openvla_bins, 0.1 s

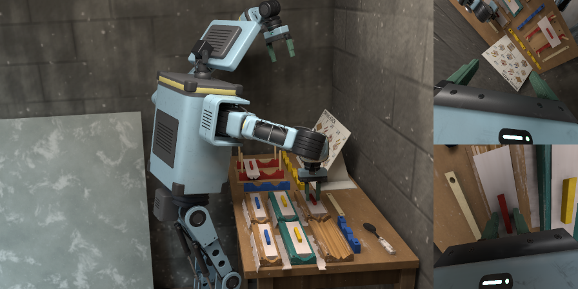R 394 218 1891, 5 98 17, -100 5 -3, 32. L 284 -378 1981, 29 94 16, -54 2 84, 110. Base. Camera 877, -5 -95 -32

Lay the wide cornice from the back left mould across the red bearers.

128 128 128 128 128 128 0 128 128 128 128 128 128 255 128 128 128
